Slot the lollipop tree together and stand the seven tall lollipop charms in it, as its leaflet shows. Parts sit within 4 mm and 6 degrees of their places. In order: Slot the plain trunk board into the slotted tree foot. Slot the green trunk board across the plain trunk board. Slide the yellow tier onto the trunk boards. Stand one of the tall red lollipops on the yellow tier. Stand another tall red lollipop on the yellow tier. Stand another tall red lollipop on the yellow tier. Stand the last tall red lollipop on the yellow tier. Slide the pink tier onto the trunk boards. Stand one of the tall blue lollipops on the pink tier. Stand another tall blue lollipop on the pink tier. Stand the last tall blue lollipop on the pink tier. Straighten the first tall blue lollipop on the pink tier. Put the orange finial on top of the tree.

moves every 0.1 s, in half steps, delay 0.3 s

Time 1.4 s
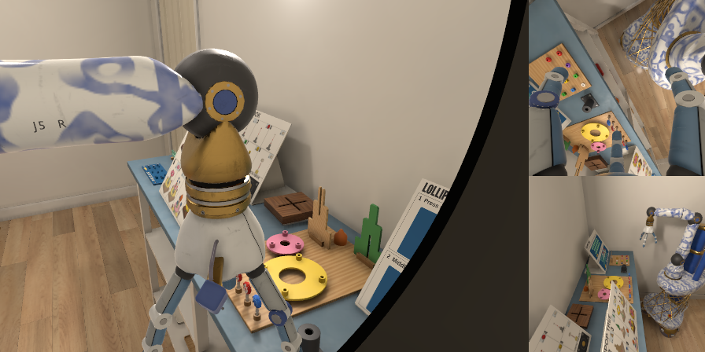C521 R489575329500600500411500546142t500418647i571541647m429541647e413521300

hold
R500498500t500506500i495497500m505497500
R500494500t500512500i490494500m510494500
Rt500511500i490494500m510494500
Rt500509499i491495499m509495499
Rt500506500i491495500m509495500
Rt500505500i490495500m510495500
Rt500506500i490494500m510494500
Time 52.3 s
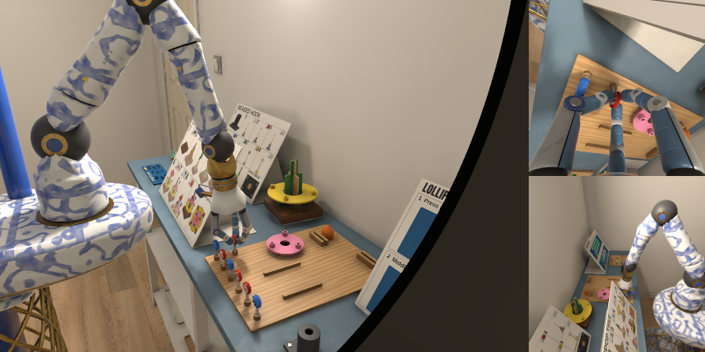C521 R480622452512599507587486547013t500486646i513507646m488507647e441484447

R500496500
R500482500
R500466500
R506452502
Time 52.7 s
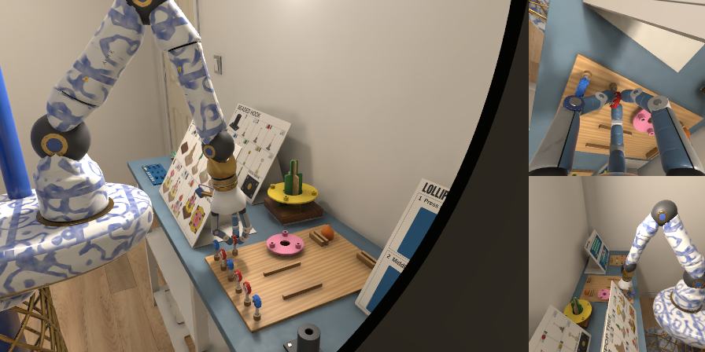C521 R480622452512599507587486547013t500486646i513507646m488507646e441484447

R516440508
R531420519499502502500
R547402527
R556396537497502503500e460486525
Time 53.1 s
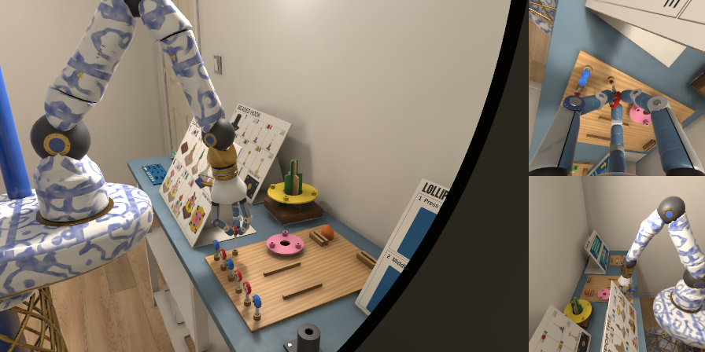C521 R480615452512599507587486547012t500486647i512507646m488507646e435481449

R561402548497502503500e478498528
R569426564497504503500
R575452577499504504500t500504498i498497499m503496498
R583484589499504504500
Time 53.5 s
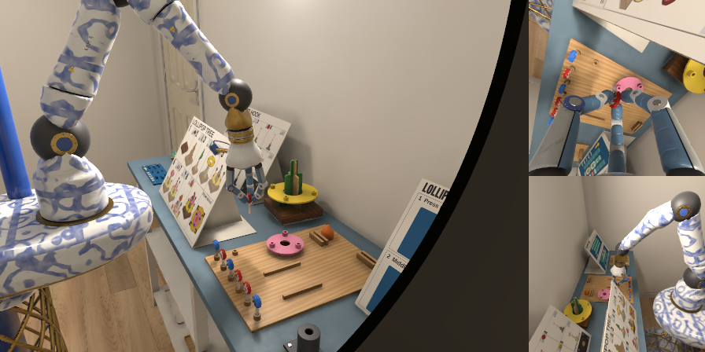C521 R489595458511599506588487546012t500486647i512507646m488507646e424476454

R587508595
R587522595499502502500
R586528592499502502500
R587532590500504500500
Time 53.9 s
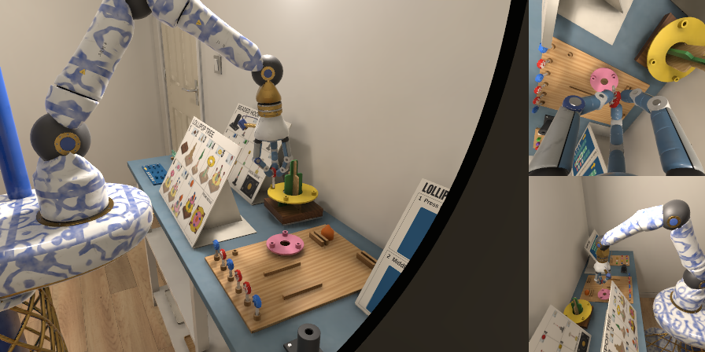C521 R507585476508600504590491543013t500486646i512507646m488507646e429481463

R584536591
R574542579503502499500
R562548565502502501500
R540544541
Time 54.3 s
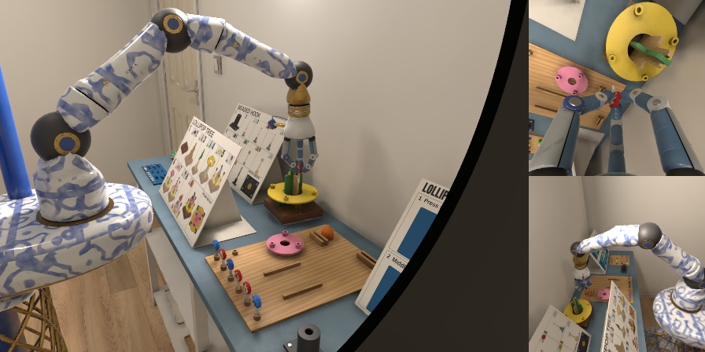C521 R526590497506600502591494541012t500485646i512507646m488506646e445499474

R520536521
R506520507
hold
hold
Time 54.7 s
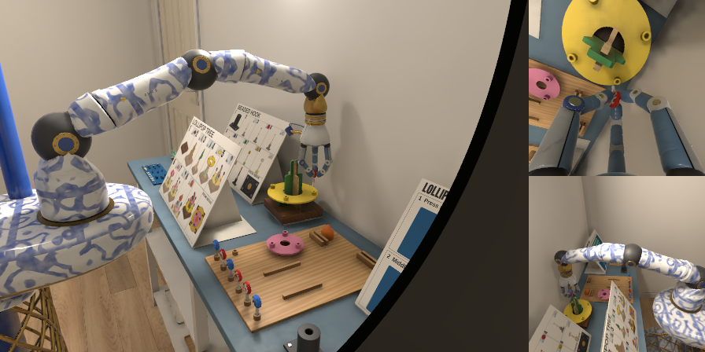C521 R536599508505600502591495540012t500485646i512507646m488506646e458521479

R500500500501500498500
hold
hold
R502500501504498501500
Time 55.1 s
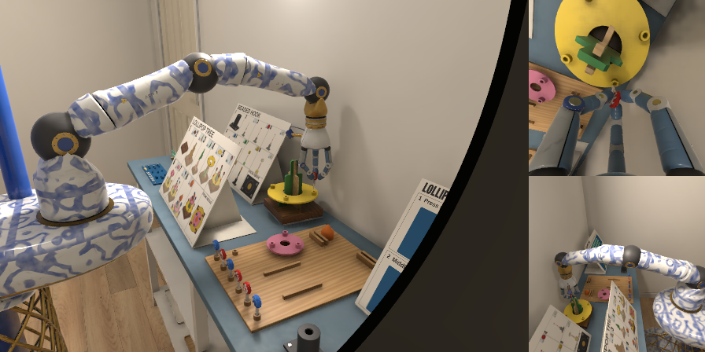C521 R537601509506600503591494540012t500485646i512507646m488506646e459523479

R502502501508498501500
R502504501508498501500
R500504500
R500506500502500501500
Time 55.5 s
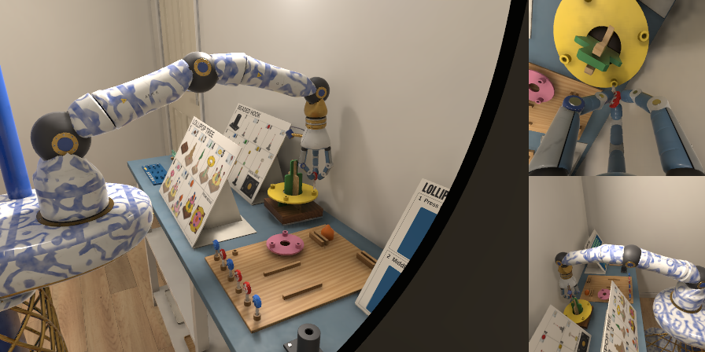C521 R537601509506600505591493541012t500485646i512507646m488506646e459523478

R500506500
R500506500i499497499m502497499
R500508500
R500508500
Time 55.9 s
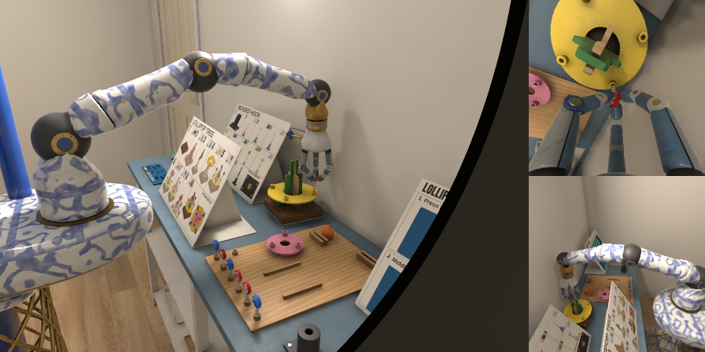C521 R537602509505600508591492541012t500485646i512507646m488506646e459522477

R500508500
R500508500
R500506500
R500504500
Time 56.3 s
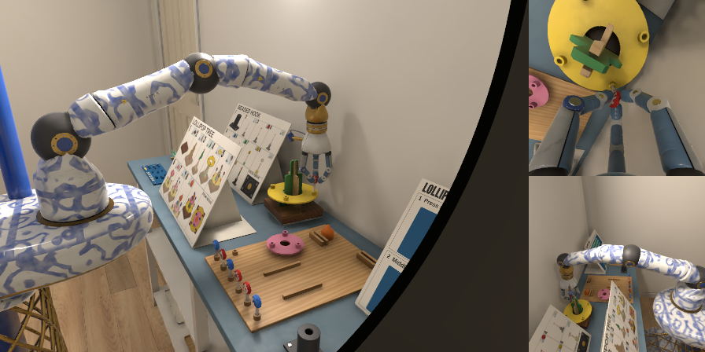C521 R537603509505600508591492541013t500485646i513507646m487507647e459523477

R500504500
hold
hold
hold
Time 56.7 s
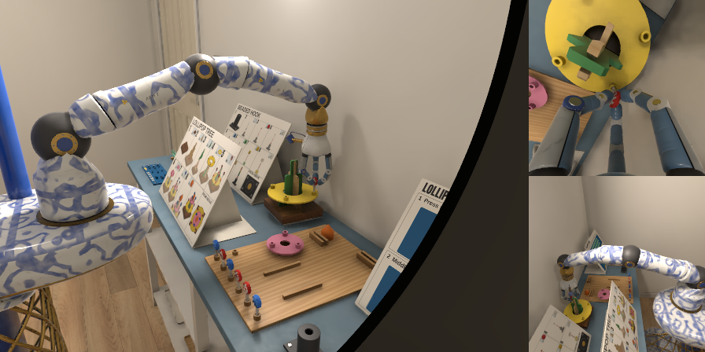C521 R537605509505600508591492541013t500485646i513507646m487507647e460524477

Rt500502499i499499499m501499499
Rt500501500i499500500m501500500
Rt500499500i501500500m499500500
Rt500498500i502501500m498501500
Rt500497500i503501500m497501500
Rt500497500
Ri503502500m497502500
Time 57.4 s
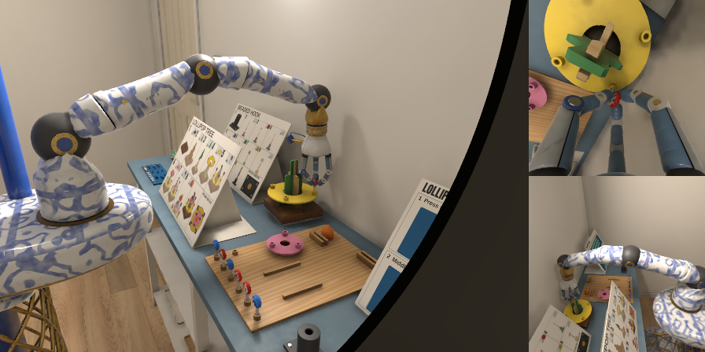C521 R537605509505600508591492541014t500485647i513507647m487507647e460524477

Rt500498500
hold
hold
hold
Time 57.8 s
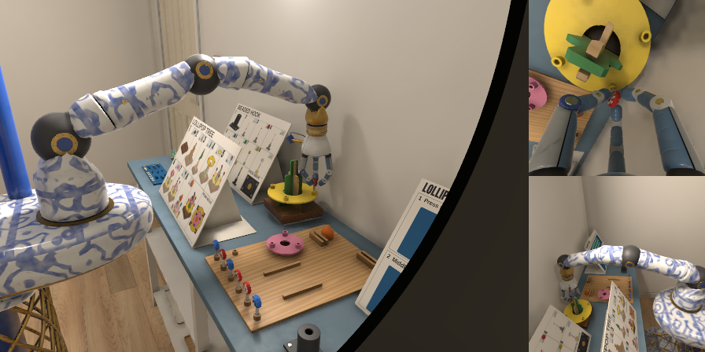C521 R537605509505600508591492541021t500481647i516509646m484509647e460524477

hold
hold
hold
R501482498t500499500i501501500m499501500
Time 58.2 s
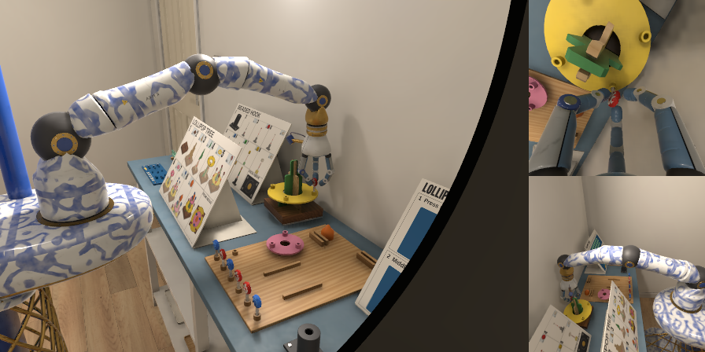C521 R537605509505600508591492541023t500480647i517510646m483509647e460524477

R499466497t500498500i502501500m498502500
R493460486
R484464470503500499500m499501500
R471472437503500497500e466420482
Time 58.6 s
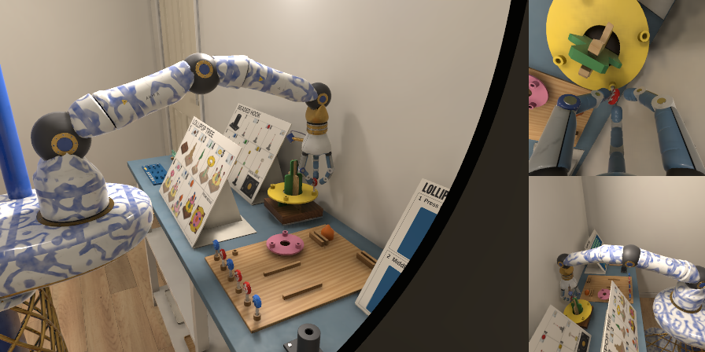C521 R537604509505600508591492541024t500480647i517510646m483510647e460523477

R458484406503498497500e458410471
R448496387503498497500
R447506383503498497500
R446510380503498497500
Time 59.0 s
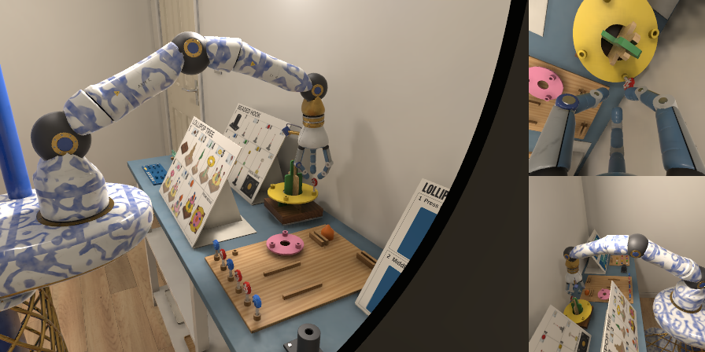C521 R533596499507599510591490541028t500478647i519511646m481511647e455511475

R446512380505498498500
R444514379506498496500
R446516382504496495500
R446516380504496495500
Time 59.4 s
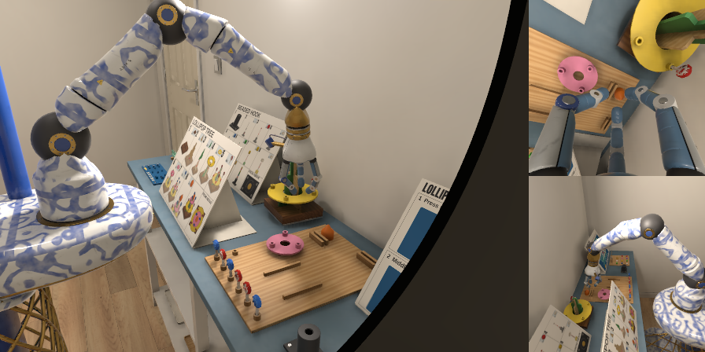C521 R522598474510599514590485542028t500478647i519511646m481511647e447494463

R448516381505498498500
R446518382505498498500
R445518384504498495500
R446520382504498495500
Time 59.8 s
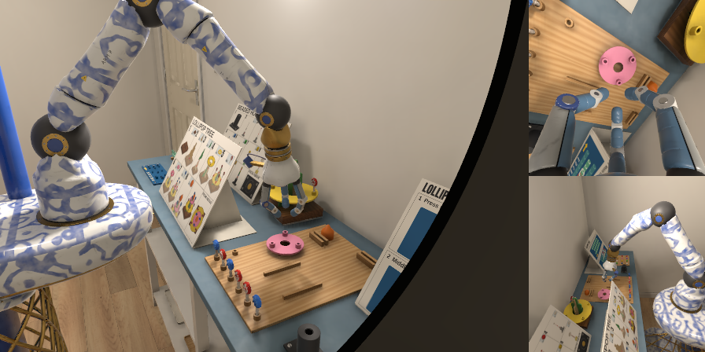C521 R510601447514597518588479543028t500478647i519511646m481511647e442486447

R449524383503498497500e497504437
R454532394503498497500e505512439
R461536414503498497500
R474536445
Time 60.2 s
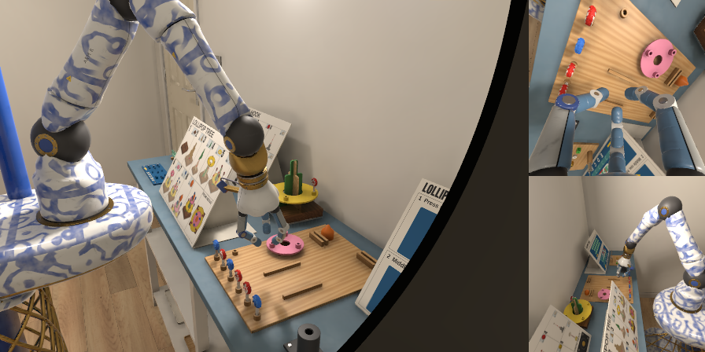C521 R500605425517596521587475543028t500478647i519511646m481511647e439483431

R488530476
R497518492
hold
hold
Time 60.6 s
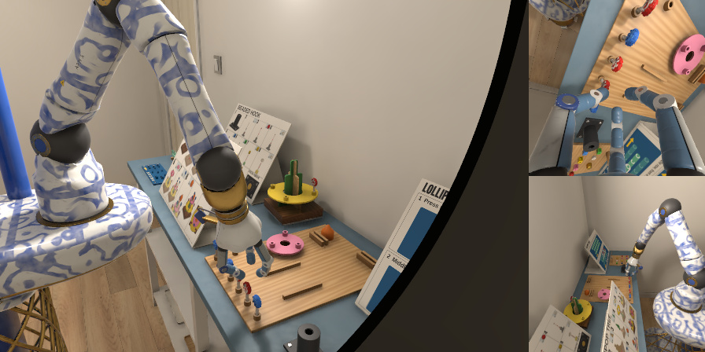C521 R492613406518595524585472544028t500478647i519511646m481511647e441486419

hold
hold
R496504499
R494508498
R494514498501500498500
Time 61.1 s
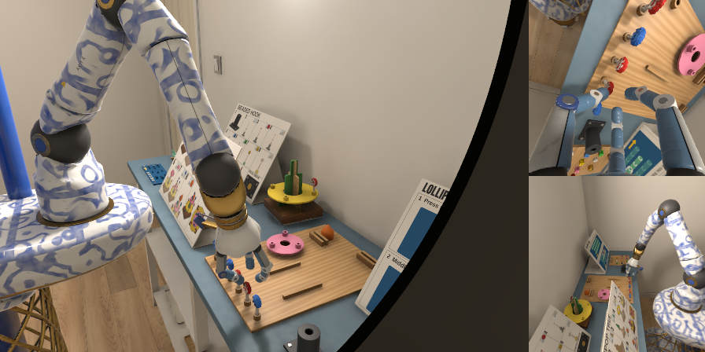C521 R491614405518595524586473544028t500478647i519511646m481511647e442488418

R496518499t500502500i498499500m502499500
R496522499t500504499i496498499m504497499
R498522499t500502500i498499500m502499500
R500520500t500503499i497499499m503498499
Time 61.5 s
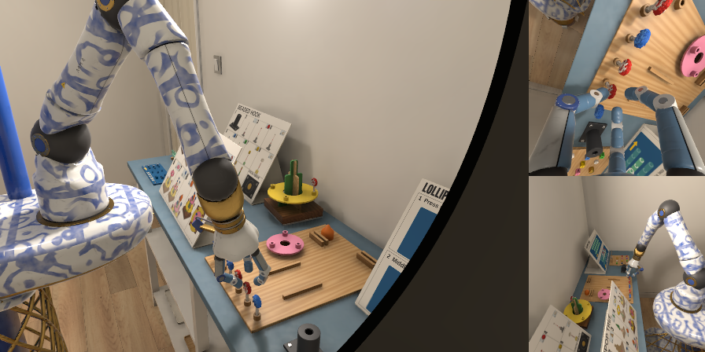C521 R491617405519595524585472544028t500478647i519511646m481511647e443488416

R502514501t500499500i500500501m499500500
R500508500
hold
hold
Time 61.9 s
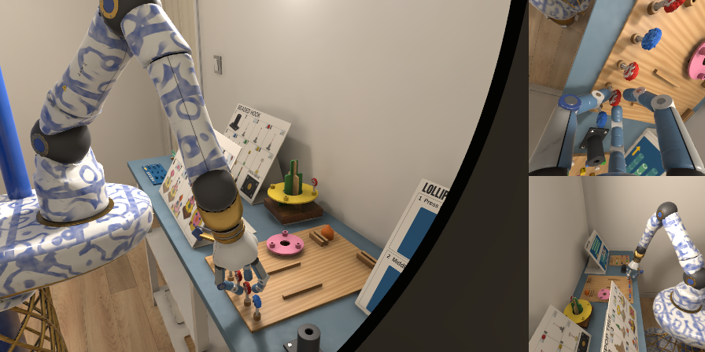C521 R490621405519595524585472544021t500481646i516509646m484509646e445491414

Rt500502500i497498499m502499500
Rt500505500i495497499m504498500
hold
Rt500505500i496498500m504498500
Rt500502500i496498500m504498500
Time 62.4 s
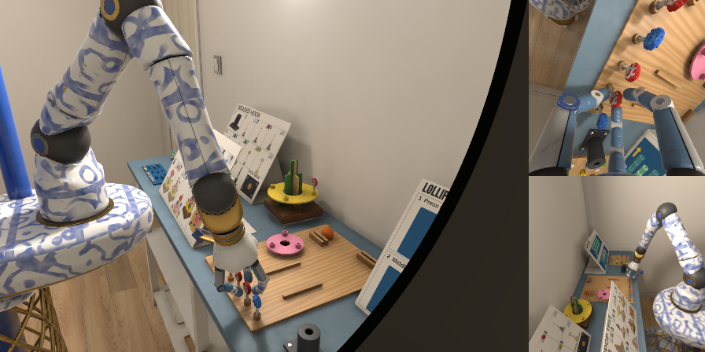C521 R490622405519595524585472544022t500480646i516509647m483509646e445491413

Rt500502499i498499499m503499499
Rt500503498i495497497m505497497
Ri496497497
hold
